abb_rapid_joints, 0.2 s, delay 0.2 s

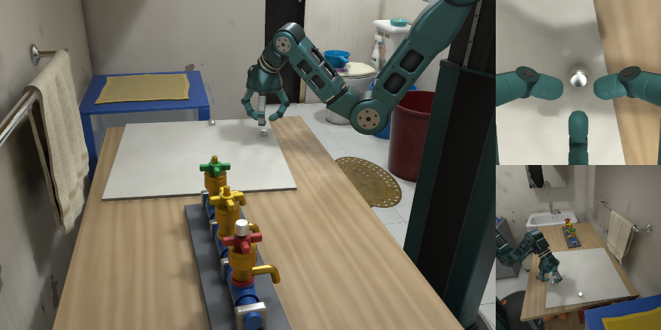R joints 50 19 116 -14 -97 -165, 333 -337 48, 0 0 -100, -33 94 0, 31, tips 0 -23 136, 20 12 137, -21 12 136. Torso joints 633. Base. Camera 968 602 504, -47 -75 -46, -85 53 0
MoveAbsJ [49.6,19.4,116.0,-13.6,-97.3,-165.3], vmax, fine, tool0;
g_MoveTo 30.8;
Set_thumb [0.0,-23.4,136.4];
Set_index [20.4,11.8,136.8];
Set_middle [-20.9,12.0,136.3];
Set_torso [632.9];
Set_base [0.0,0.0,0.0];

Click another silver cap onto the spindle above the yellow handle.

MoveAbsJ [49.5,16.5,113.6,-13.7,-91.9,-163.4], vmax, fine, tool0;
g_MoveTo 24.1;
Set_thumb [0.0,-18.4,136.4];
Set_index [16.4,9.3,136.8];
Set_middle [-17.9,10.5,136.3];
